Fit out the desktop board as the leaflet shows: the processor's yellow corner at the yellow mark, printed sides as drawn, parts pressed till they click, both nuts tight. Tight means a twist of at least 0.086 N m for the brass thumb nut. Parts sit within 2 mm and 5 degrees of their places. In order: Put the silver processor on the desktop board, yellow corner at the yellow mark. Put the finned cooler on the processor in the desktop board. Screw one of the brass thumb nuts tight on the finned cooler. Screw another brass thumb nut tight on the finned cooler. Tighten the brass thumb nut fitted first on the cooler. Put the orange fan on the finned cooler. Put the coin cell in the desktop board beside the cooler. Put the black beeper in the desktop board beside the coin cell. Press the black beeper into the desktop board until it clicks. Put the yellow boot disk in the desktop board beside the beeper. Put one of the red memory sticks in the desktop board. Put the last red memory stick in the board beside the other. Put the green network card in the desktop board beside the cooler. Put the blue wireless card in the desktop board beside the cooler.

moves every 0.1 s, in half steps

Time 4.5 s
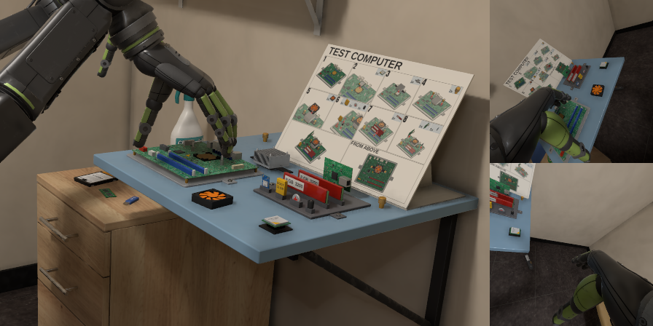C517 R485566489500600500600500504096t515488623i521606624m504606625r487607622l472604602e422564440 L450562595501600500400501497096t515512623i521394624m504394625r487393622l472396602e398542661

R497498500 L497498500
Lm500502500
Li498500500m500519499r500511501l500502501
Li496500500m500544485r500542494l502524507
Li495500500m501554462r502563467l506554496
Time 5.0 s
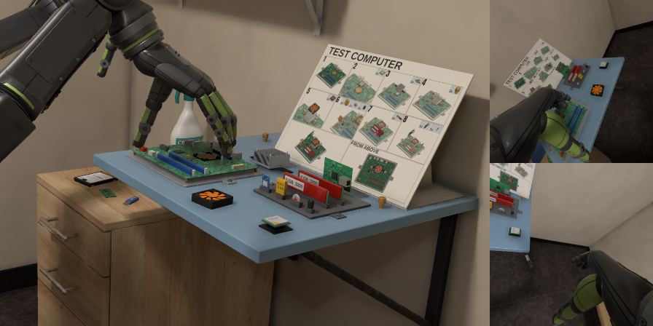C517 R484566489500600500600500504096t515488623i521606624m504606625r487607622l472604602e422564440 L450562594500600500400500497091t515512623i519395624m504418622r487412622l472404606e398542661

Lm502539457r503549448l507560468
Li498500500m502516471r502521458l505536455
Ll501510466
Lm500501494l500499485
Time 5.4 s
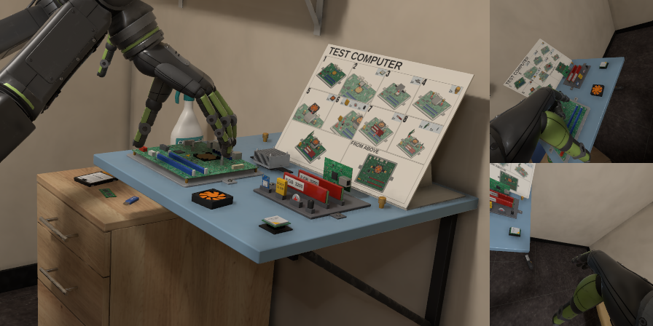C517 R484566489500600500600500504096t515488623i521606624m504606625r487607622l472604602e422564440 L450562594500600500400500497072t515512623i515395624m506456579r490461571l479462566e398542661

Lm500500495r500500498l500499496
Lr500500498l500499497 B504498501
Lr500500498 B513493504
Lr500500498 B525487508
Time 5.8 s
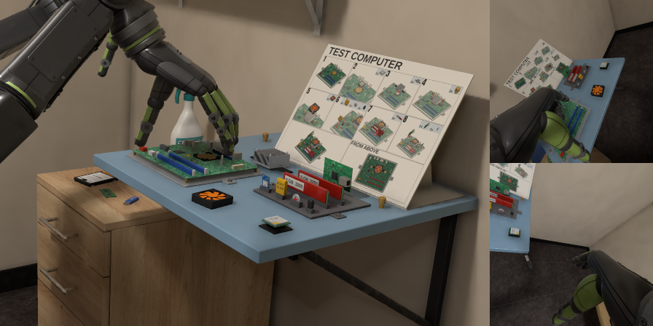C517 R486565489500600500600500505096t515488623i521606624m504606625r487607622l472604602e425564440 L451562594501600500400501497072t515512623i515394624m506456574r490461568l478461560e400542660

B536481512
Lr500499499l501500500 B545476515
Lr500499499 B551473516
B553472517
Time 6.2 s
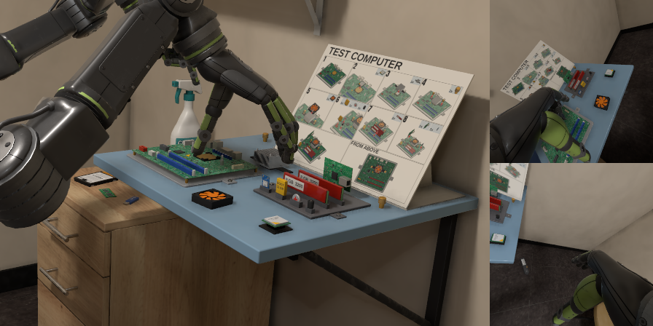C517 R508566486500600500600500509096t515488623i521606624m504606625r487607622l472604602e448564434 L469562589500600500400500492072t515512623i515394624m506456574r490460567l479461559e414542653

B552473517
B547475516
B540479513
B531484510
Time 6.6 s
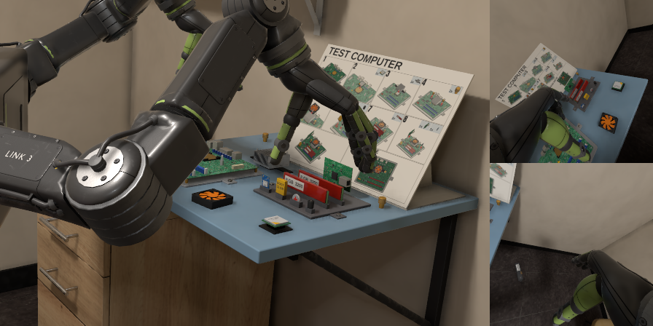C517 R533567483500600500599500514096t515488623i521606624m504606625r487607622l472604602e474564429 L489562585500600500401500488072t515512623i515394624m506456574r490460566l479461559e430542646

B520490506
hold
hold
hold
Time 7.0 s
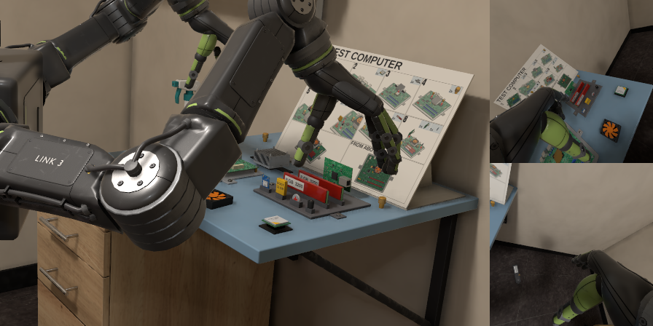C517 R538566483500600500599500515096t515488623i521606624m504606625r487607622l472604602e481564428 L493562584500600500401500487072t515512623i515394624m506456574r490460566l479461559e434542645

hold
hold
hold
hold
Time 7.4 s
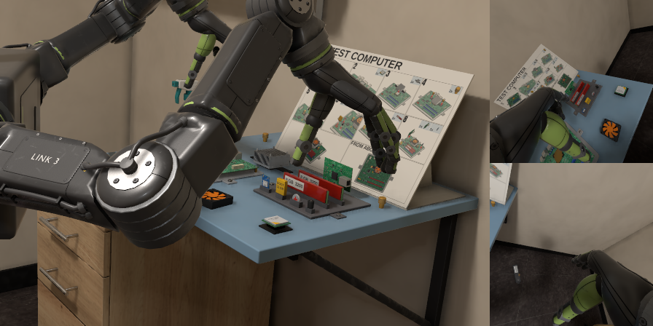C517 R538566483500600500599500515096t515488623i521606624m504606625r487607622l472604602e481564428 L493562584500600500401500487072t515512623i515394624m506456574r490460566l479461559e434542644

R496496501
hold
hold
L505506494500498500500t500494502i500506502
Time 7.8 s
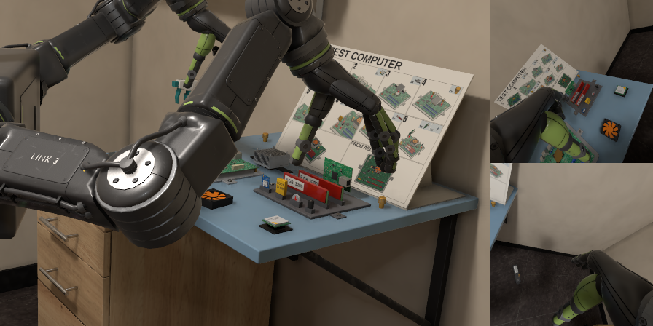C517 R538566483500600500599500515096t515488623i521606624m504606625r487607622l472604602e481564428 L493562584500600500401500487072t515512623i515394624m506456574r490460566l479461559e434542644

L512518483500494500500t500488502i500511502
L524534469500488500500t500489501i500512501
L538550457500482500500t500490499i500511497
L548562447500476500500t500492495i500510491
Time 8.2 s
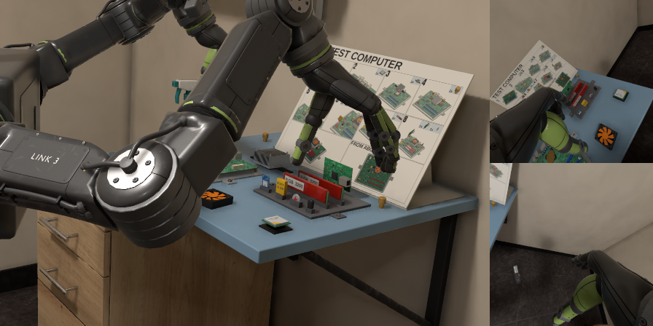C517 R538566483500600500599500515096t515488623i521606624m504606625r487607622l472604602e481564428 L498570578500600500402500478051t515499625i515409625m506456574r490460566l479461559e442542640

L551570442502474499500t500490489i501512483
L552572439502474499500t500489484i500508486
L553572438500474500500t500495491e569512428
L553572440499474498500t500496493i500501498e564516425
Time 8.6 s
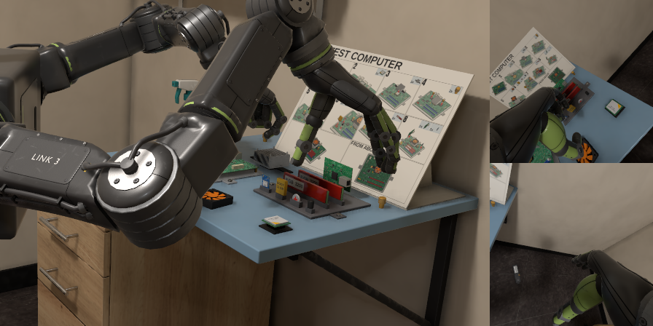C517 R538566483500600500599500515096t515488623i521606624m504606625r487607622l472604602e481564428 L510586565499600500409499459032t516486610i516422608m506456574r490460566l479461559e458544625

L551574442500474497500t499498499i500502500r500500499
L546580445500474497500t500498497i500500499
L539584456499474498500t500497499i500503499m500500499
L524572472500480500500t501500499i500499500m500500501
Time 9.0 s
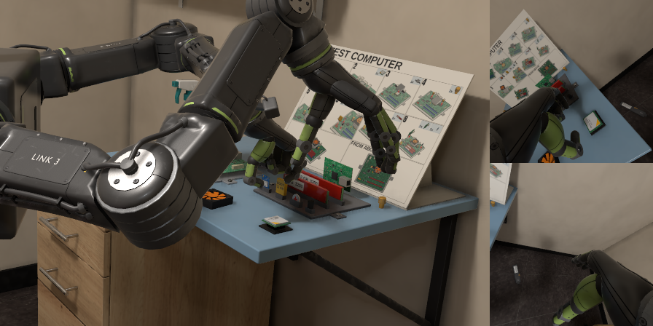C517 R538566483500600500599500515096t515488623i521606624m504606625r487607622l472604602e481564428 L521603553500600500419500442029t516483607i516423607m506456574r490460566l479461559e470552609

L510554487500486500500m500500501
L502532499499492498500
L498516501e502504496
hold
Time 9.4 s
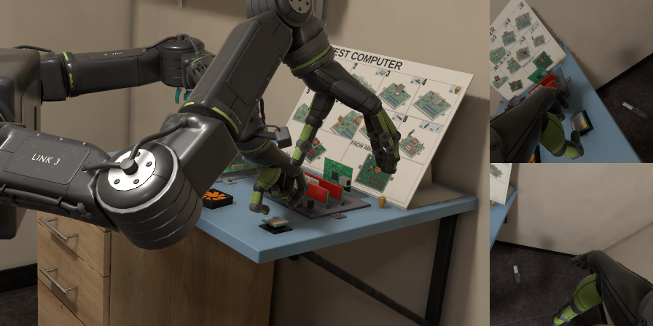C517 R538566483500600500599500515096t515488623i521606624m504606625r487607622l472604602e481564428 L523612551500600500423500437030t516484607i516422608m506456575r490460566l479461559e472556605

hold
hold
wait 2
L497496502
L495496504
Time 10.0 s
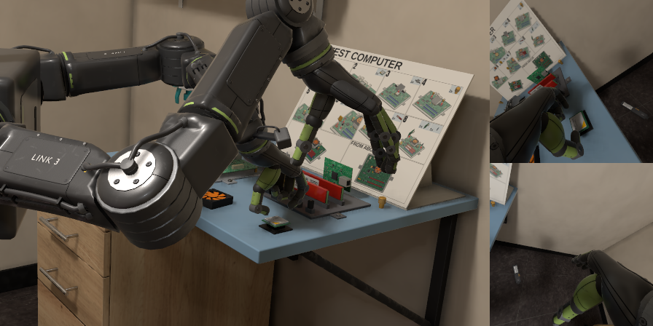C517 R538566483500600500599500515096t515488623i521606624m504606625r487607622l472604602e481564428 L523612551500600500423500437030t516484607i516422608m506456575r490460566l479461559e472556605

hold
hold
hold
L498502497
L497508492
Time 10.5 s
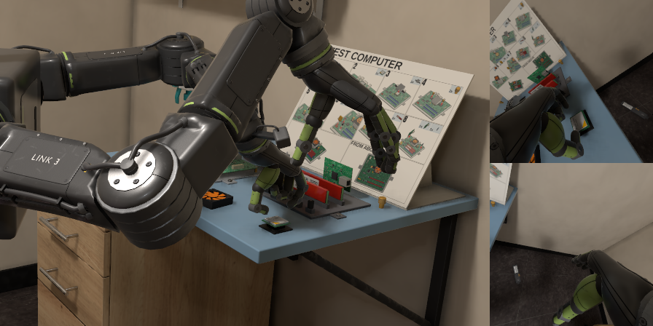C517 R538566483500600500599500515096t515488623i521606624m504606625r487607622l472604602e481564428 L522612551500600500423500437030t516484607i516422608m506456575r490460566l479461559e472556605

L495516494
L496522498500502500500
L497518500
L498512501
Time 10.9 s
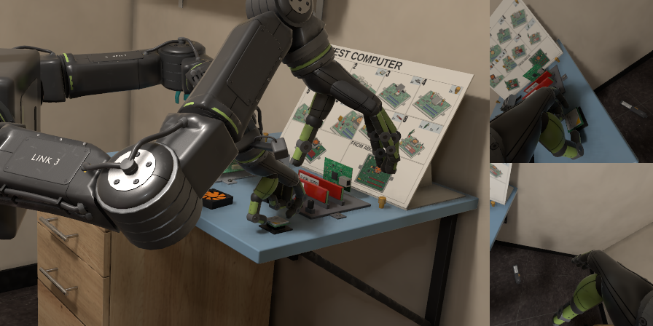C517 R538566483500600500599500515096t515488623i521606624m504606625r487607622l472604602e481564428 L522616550500600500422500437030t516484607i516422608m506456575r490460566l479461559e472558605

hold
hold
hold
Lt501489499i501511500
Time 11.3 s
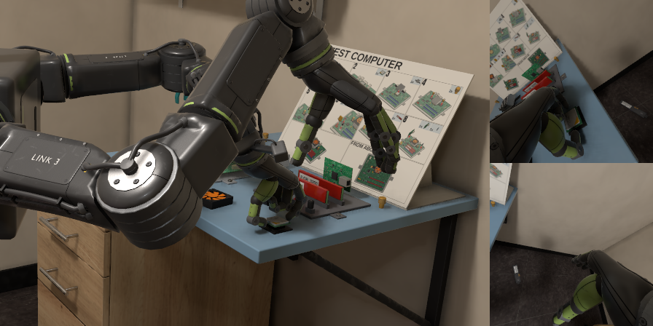C517 R538566483500600500599500515096t515488623i521606624m504606625r487607622l472604602e481564428 L522617550500600500422500437029t516484607i516423608m506456575r490460566l479461559e473559605

Lt499499500i500502499m500500499
Lt500497499i501504499m500500497r500500497l500500498
Lt500499500i500505500m500500499r500500501l500500501
Li501504501m500500501r500500501l500500501
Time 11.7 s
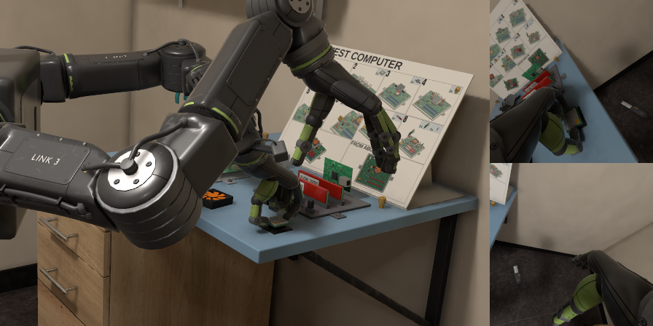C517 R538566483500600500599500515096t515488623i521606624m504606625r487607622l472604602e481564428 L522617550500600500422500437020t516478607i517430608m506456573r490460565l479461559e473559605

Lt500498500
Lt500499499i500501499
Lt500497498i500504498m500500497r500499498l500500498
Lr500500497
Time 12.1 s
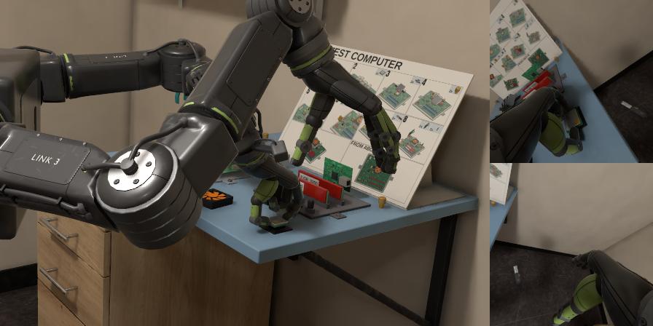C517 R538566483500600500599500515096t515488623i521606624m504606625r487607622l472604602e481564428 L522617550500600500422500437019t517478606i517430608m506456573r490460565l479461559e473559605

Lt501496499m500500497r500500497l501500497
Lt500497499m500500497r500500497
Li501505499m500500497r500500497l501499498
Lm500500497r500500497l500500498
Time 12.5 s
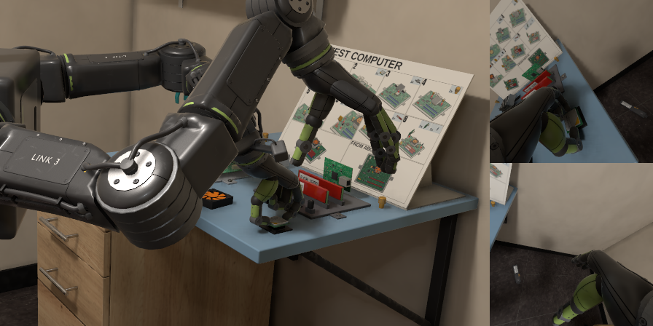C517 R538566483500600500599500515096t515488623i521606624m504606625r487607622l472604602e481564428 L522617550500600500422500437018t517477606i517431608m506456569r490460561l479460556e473559605

Lt500498500i500503500m500500499r500500499l500500499
Lt501500500i500500499m500500502r500500501l500501501
Lt500502500i500498500
Lt499505500i499496499
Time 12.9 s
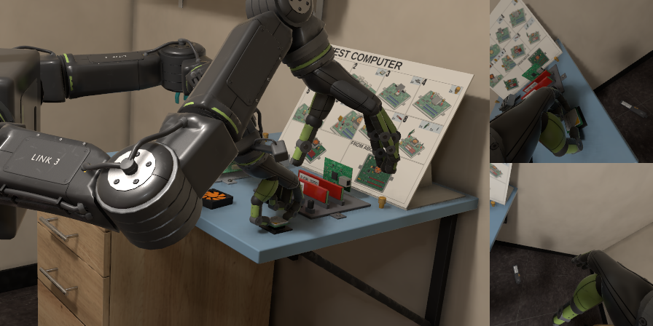C517 R538566483500600500599500515096t515488623i521606624m504606625r487607622l472604602e481564428 L522617550500600500422500437020t517478606i517430608m506456570r490460562l479461556e472559605

Lr500500501
Lt500502500i500497500m500500501r500500501l500500501
Lm500500502r500500502l500500502
Lm500500503r500500502
Lr500500502l501500502
L498500501m500500502r500500502
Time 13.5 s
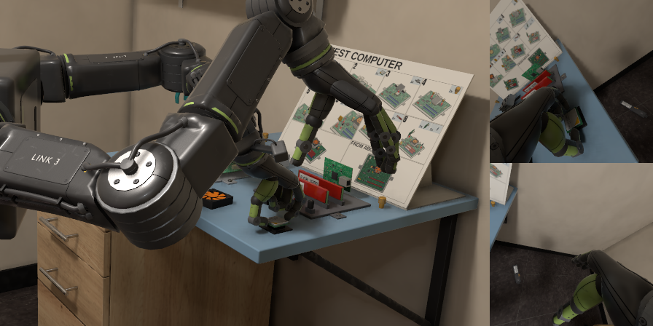C517 R538566483500600500599500515096t515488623i521606624m504606625r487607622l472604602e481564428 L522617550500600500422500437025t517481606i517426607m506456573r490460564l479461558e473559605

Ll500500501
L497500502
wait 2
L498498501
Lt500495500i500505500
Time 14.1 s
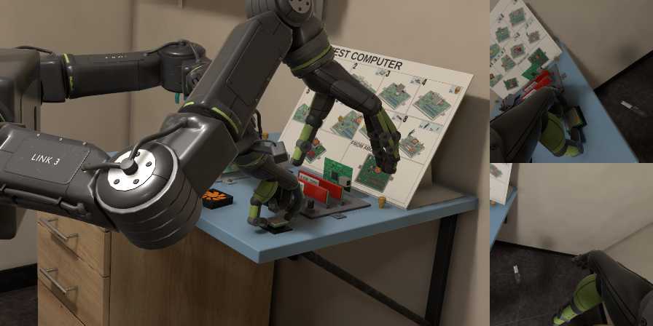C517 R538566483500600500599500515096t515488623i521606624m504606625r487607622l472604602e481564428 L522618550500600500422500437025t517481606i517426607m506456574r490460566l478461559e473559605

hold
Li500505500
Lt500502500i500501500
Lt500500499i501502499m500500498r500499499l500499499
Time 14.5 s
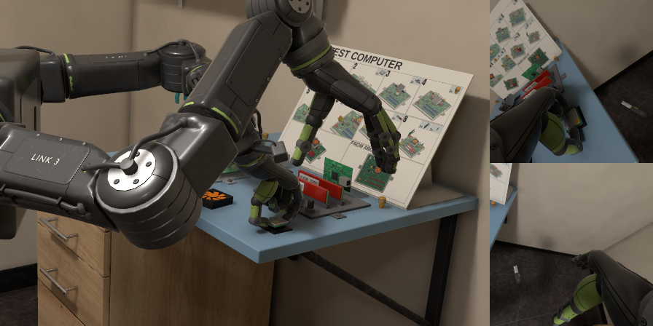C517 R538566483500600500599500515096t515488623i521606624m504606625r487607622l472604602e481564428 L522618550500600500422500437021t517479607i517430608m506456574r490460566l478461559e473559605

Lt500498499i501503499m500500497r500500497l501500497
Lt500496499i500504499m500500497l501499497
Lm500500497r500500497
Li500504499m500500497r500500497l500500498
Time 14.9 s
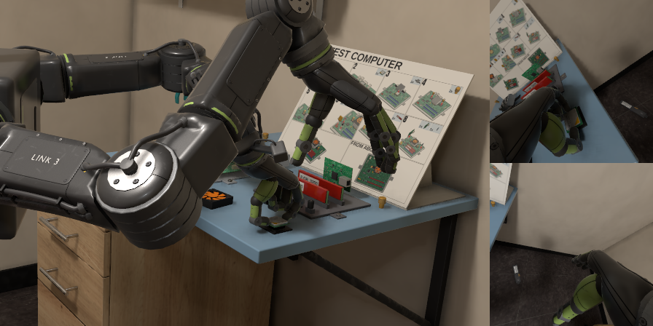C517 R538566483500600500599500515096t515488623i521606624m504606625r487607622l472604602e481564428 L522617550500600500422500437019t517477606i517431607m506456570r490460562l479460556e473559605

Lm500500497l500500498
Lm500500497r500500497l500500498
L498498501
L498494501t500498499m500499498r499499498l500499498
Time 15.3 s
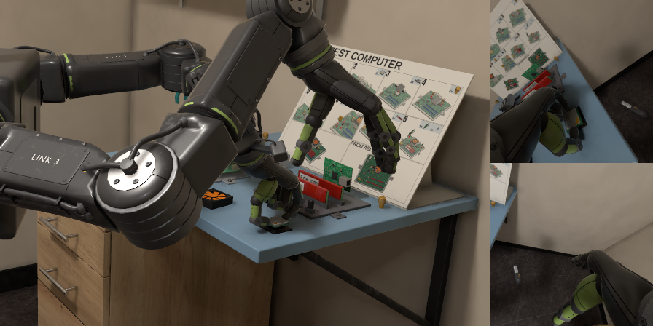C517 R538566483500600500599500515096t515488623i521606624m504606625r487607622l472604602e481564428 L522617550500600500422500437018t517477606i517431607m506456567r491460559l479460554e473559605

L500484503500504500500
L496468505500510500500
L490452520499520498500m500500499r500498499
L480440550499534498500
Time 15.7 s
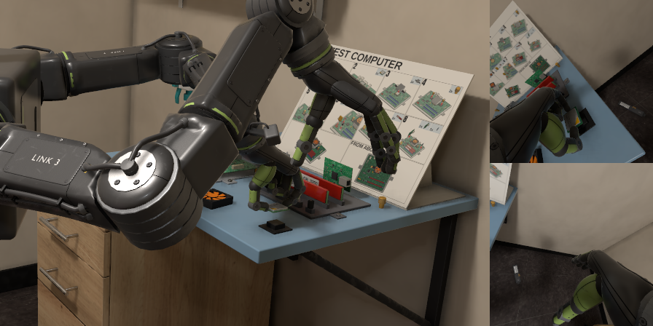C517 R538566483500600500599500515096t515488623i521606624m504606625r487607622l472604602e481564428 L521610553500600500415500447018t517477606i517431607m506455565r490458558l478459552e471556609

L469446576500544500500e439472606
L461468594500548500500e420488620
L458488601498548501500e404508622
L459496606498546501500e392520613
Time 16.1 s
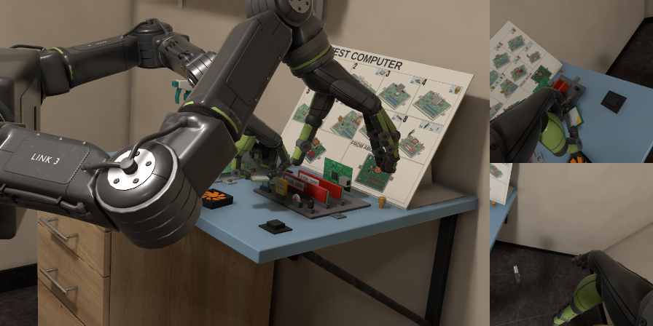C517 R538566483500600500599500515096t515488623i521606624m504606625r487607622l472604602e481564428 L513604573500600500402500480018t517477606i517431607m506455565r490458557l478459552e454553633

L458498604498546501500e383528600
L458498604500548500500e376528585
L458500604500548500500e374528569
L458498604500546500500e380524550
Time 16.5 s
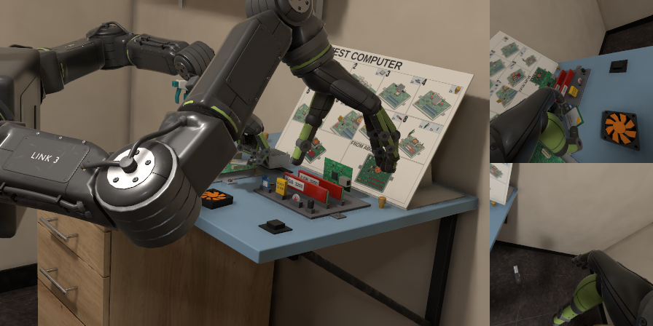C517 R538566483500600500599500515096t515488623i521606624m504606625r487607622l472604602e481564428 L504604596500600500401500515018t517477606i517431607m506455565r490458557l478459552e427559652

L458498604500546500500
L458498604500548500500
L459498606500550500500
L460498603500548500500
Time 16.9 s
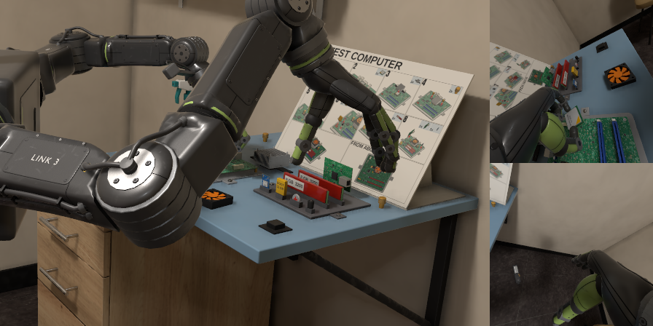C517 R538566483500600500599500515096t515488623i521606624m504606625r487607622l472604602e481564428 L495604619500600499413501549018t517477606i517431607m506455565r490458557l478459552e406565658

L460502600500548500500
L459512598500548500500
L464524582500544500500
L479532548500534500500
